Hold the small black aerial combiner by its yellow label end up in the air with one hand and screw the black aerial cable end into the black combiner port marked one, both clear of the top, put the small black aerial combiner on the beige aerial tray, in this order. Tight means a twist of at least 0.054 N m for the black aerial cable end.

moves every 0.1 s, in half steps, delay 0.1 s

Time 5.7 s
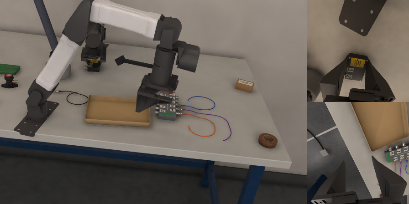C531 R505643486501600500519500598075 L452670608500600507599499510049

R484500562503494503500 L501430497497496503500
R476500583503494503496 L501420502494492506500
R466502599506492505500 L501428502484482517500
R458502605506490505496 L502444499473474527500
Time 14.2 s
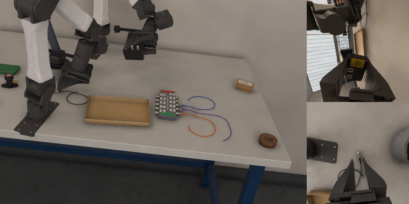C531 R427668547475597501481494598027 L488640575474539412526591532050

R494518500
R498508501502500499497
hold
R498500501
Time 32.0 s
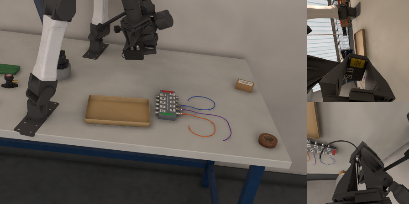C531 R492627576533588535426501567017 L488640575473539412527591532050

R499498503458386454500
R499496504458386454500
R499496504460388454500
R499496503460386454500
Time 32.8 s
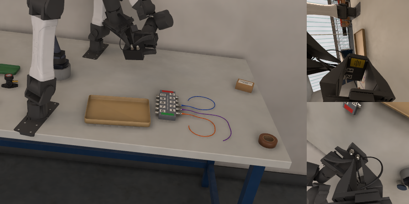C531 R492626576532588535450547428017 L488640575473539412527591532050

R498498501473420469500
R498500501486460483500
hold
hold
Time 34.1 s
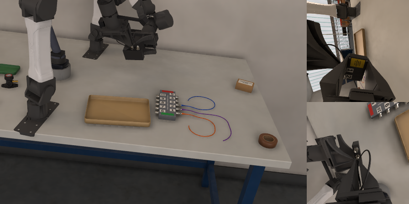C531 R492626576532588536485542411008 L488640575474539412526591532050

R501500504516540516500
R501502504529580533500
R503504501538606542500
R504504501542612546500
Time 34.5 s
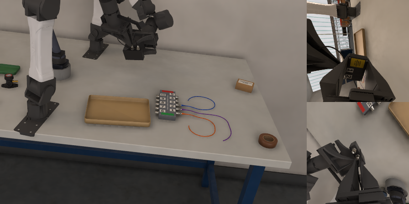C531 R492626576532588536444548433008 L488640575474539412526591532050

R502502499542614546500
R502502499542614546500
R500502500540612546500
R500502500542612548500
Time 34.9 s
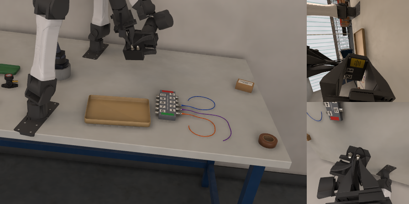C531 R493627576533587536406534504008 L488640575474539412527591532050

R499502498542614548500
R499502498542614546500
R499502498542612546500
R499500498542612546500
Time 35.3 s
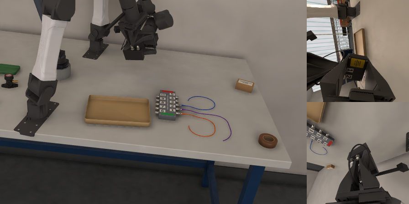C531 R493627576534587536431497572008 L488640575474539412527591532050

R497500499542612548500
R497500499542612548500
R497498499544612547500
R497498499543612545500
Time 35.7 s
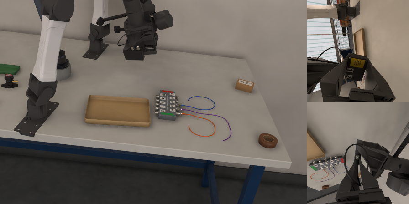C531 R493627575534587535502462592008 L488640575474539412527591532050

R498498501543612545500
R496498501543612545500
R496498501543612545500
R497496503540604542500
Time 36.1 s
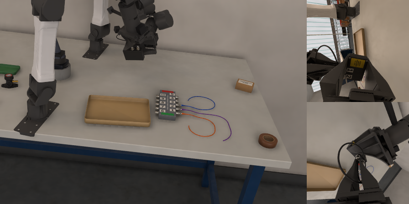C531 R492626575534587534571452551008 L488640575474539412528591532050

R499498503528570529500
R499498503515532514500
hold
hold
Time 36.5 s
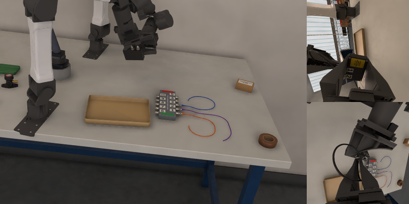C531 R492626575534588534588458520008 L488640575474539412527591532050

R501500502502500499509
hold
R499498504
hold
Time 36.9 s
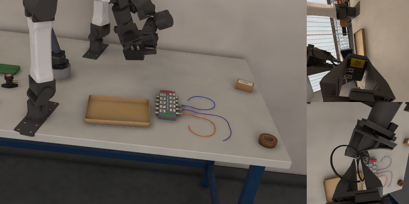C531 R492626575534588534588458520017 L488640575474539412527591532050

R499498503496488495500
R501502502482450483500
R501504502467414468500
R501506502460392458500
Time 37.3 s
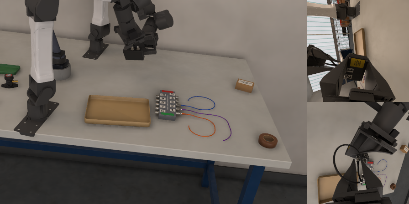C531 R493627575533588535574453547017 L488640575474539412527591532050

R498504501457388455500
R501504497457388455500
R500502500457388455500
R500502500457386457500
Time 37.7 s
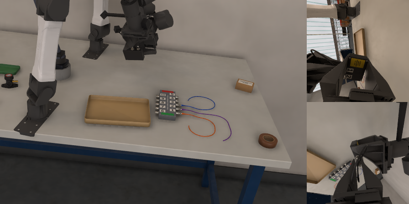C531 R493627575534587535507461592017 L488640575474539412527591532050

R501500502457386457500
R503500501457386455500
R501498502458388454500
R501498502458388454500
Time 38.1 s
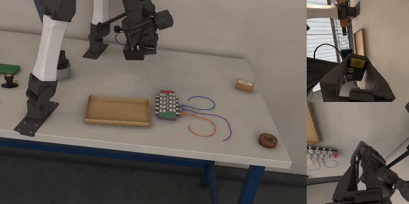C531 R493627576533588535434495575017 L488640575474539412527591532049

R501496502458388454500
R499496503458386454500
R499496503460388454500
R499498503460388454500
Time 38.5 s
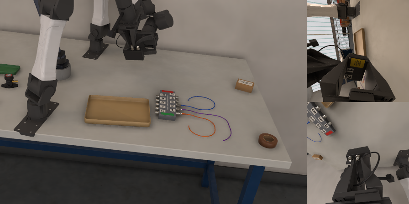C531 R492627576533587536406532508017 L488640575474539412527591532049

R499498503458388452500
R499496503458388452500
R501496502458388454500
R500496500458388454500
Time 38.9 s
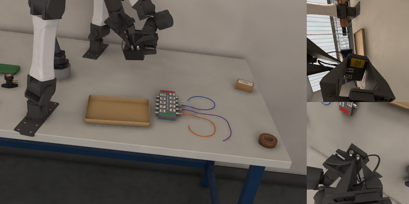C531 R492626576533587536440549437017 L488640575474539412527591532049

R498498501464400459500
R496498501477436474500
R500500500490472488500
hold
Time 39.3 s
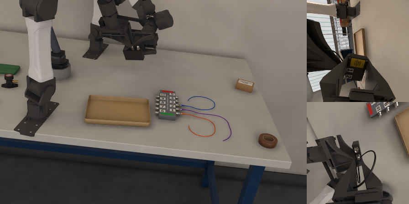C531 R492626576533587536484542411017 L488640575474539412527591532049

hold
hold
R502500499503500501500
R504500499504502501492
R502500499504502501492
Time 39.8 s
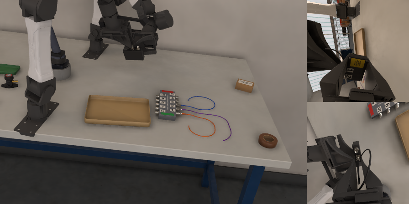C531 R492626576532587536484543411010 L488640575474539412527591532049

R500500500503500501495
hold
R500498500500500500500
hold
R500498500503506503500
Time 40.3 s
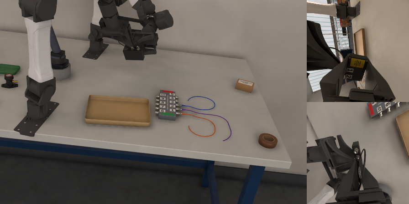C531 R492626576532587537484544411008 L488640575474539412526591532049

R500500500514540517500
R501502502527580533500
R504502499537606543500
R504502499540612546500
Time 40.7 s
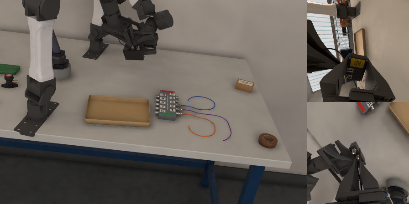C531 R492627576532587537443548434008 L488640575474539412526591532049

R502502499540612546500
R502502499542614548500
R502502499542614548500
R502502499540614546500
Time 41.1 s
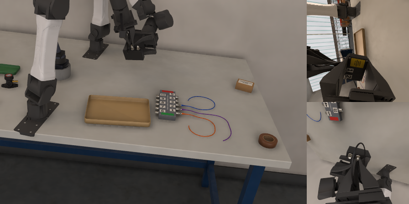C531 R493627576532587537406533505008 L488640575474539412526591532049

R502502499540612546500
R501500497542614546500
R500500500542614546500
R500500500542612546500
